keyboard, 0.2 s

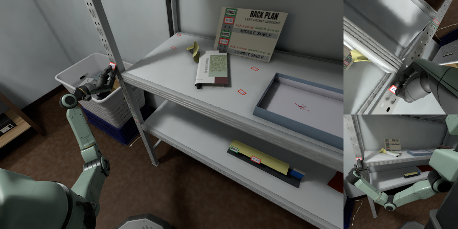R -373 480 783, 48 -56 68, 32 83 45, 0, tips 20 47 149, 31 62 150, 8 63 150, -13 51 68. Camera 962, -8 74 67, 99 11 0

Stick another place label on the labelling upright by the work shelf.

> d1 r1 w1 k4 j3
